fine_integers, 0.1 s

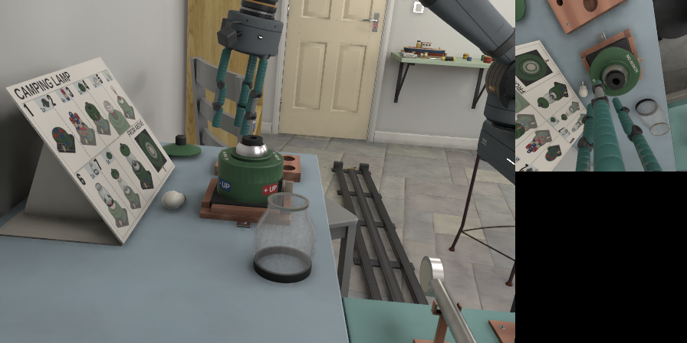R 673 75 172, 16 1 -99, -94 -31 -15, 49. Camera 590 985 406, 3 -94 -34, -100 -6 7
67282,7459,17213,-24596,17861,-1881,4908

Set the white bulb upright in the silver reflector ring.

70105,8442,17497,-25768,15968,-2173,4776
